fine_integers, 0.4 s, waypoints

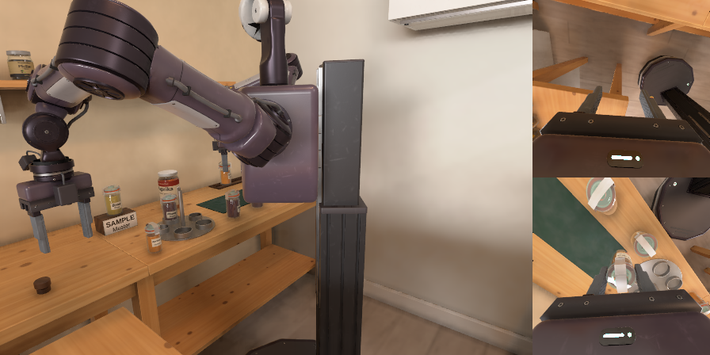R 295 -483 197, -1 0 -100, -26 97 0, 47. L 447 288 234, 0 1 -100, -51 -86 0, 68. Base. Camera 6 840 494, 8 -96 -25, -100 -8 -3
29501,-48337,19707,4066,-31099,25,4720,44710,28779,23428,-30260,8271,80,6793,0,0,0

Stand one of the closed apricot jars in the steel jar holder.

40359,-39556,12599,4066,-31152,4,3818,44739,28814,23399,-30263,8270,102,6793,0,-14,2
